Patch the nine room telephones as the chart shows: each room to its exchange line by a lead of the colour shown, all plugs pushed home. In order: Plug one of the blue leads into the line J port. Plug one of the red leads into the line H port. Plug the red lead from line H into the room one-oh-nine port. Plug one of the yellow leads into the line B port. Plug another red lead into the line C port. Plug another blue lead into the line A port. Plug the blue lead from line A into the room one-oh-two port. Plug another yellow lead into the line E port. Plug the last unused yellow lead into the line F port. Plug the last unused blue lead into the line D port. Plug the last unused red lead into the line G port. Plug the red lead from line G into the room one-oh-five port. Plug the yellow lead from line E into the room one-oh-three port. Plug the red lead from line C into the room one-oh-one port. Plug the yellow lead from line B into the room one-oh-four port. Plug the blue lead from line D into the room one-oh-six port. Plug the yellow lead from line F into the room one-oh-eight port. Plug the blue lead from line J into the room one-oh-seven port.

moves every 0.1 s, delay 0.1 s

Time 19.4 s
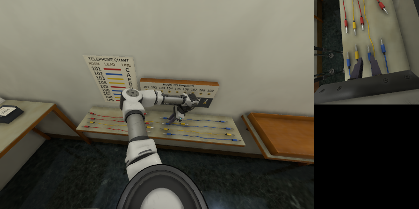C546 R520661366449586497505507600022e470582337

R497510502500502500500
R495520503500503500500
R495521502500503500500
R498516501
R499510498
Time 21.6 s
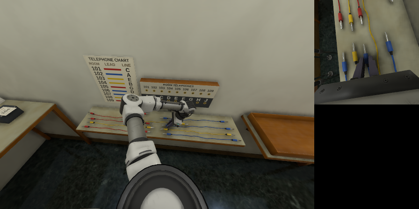C546 R518672363449586499509507599013e468589336

R507475501500507499500e500481501
R514478499500514500500
R520480498501518500500
R523481498501519500500
R524483498500519500500
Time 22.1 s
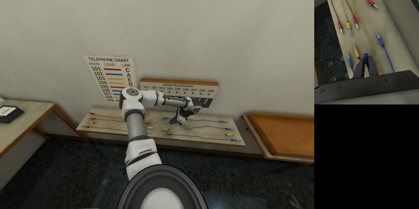C546 R524661363451587510530506595013e469581337

R524485498500518499500
R525486498501518499500e512486503
R525485498501518499500
R525485498501519500500
R525486498501519500500
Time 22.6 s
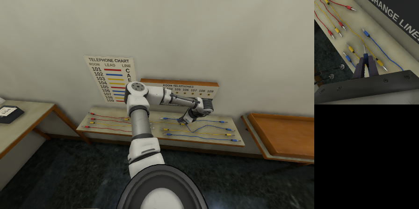C546 R539652362459587528563504578013e477574339

R525486499501518499500
R525486498501518499500
R525486498501519499500e510487500
R526486498501519500500
R526486497500518500500
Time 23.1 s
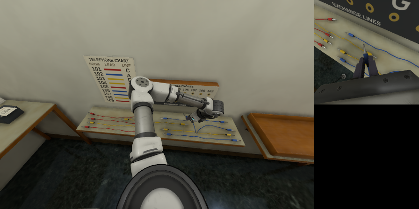C546 R551645361471587541584502554013e481569339

R525486497500518499500
R525487498501518499500
R526487499501519499500e506491500
R526486499501519499500e506489499
R525486500501518499500
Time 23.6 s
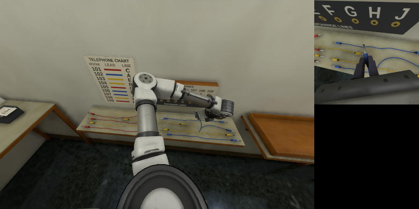C546 R566638360489586549598501520013e485564339

R525487503501518500500
R524487507501518500500
R519491512501515499500
R512494516500510499500
R506497511500505500500e499499500
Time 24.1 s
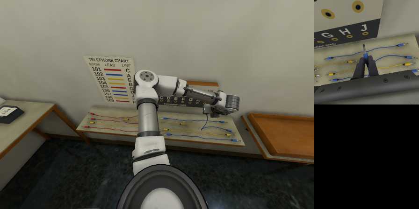C546 R577632364504586551600500491013e486563339

R502499504500502500500e500495499
Re500496499
hold
hold
R501500503
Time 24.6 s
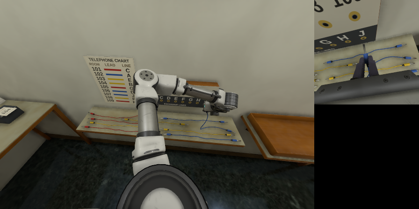C546 R577632365505586551599500490013e487561339

R502501507
R502501509
R502500509
R502500508
R501500507500500499500
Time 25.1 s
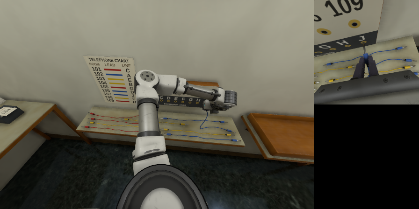C546 R578632369505586551599500490013e487562339

R500500507
R500500507
hold
hold
hold
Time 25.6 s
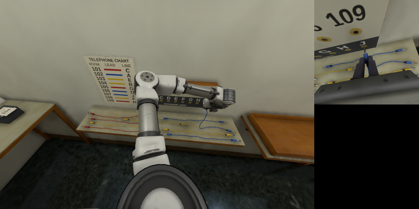C546 R579632372506586551599500489013e487563340

R500500506
R501500510
R501500513
R501500515
R501500515e502498500
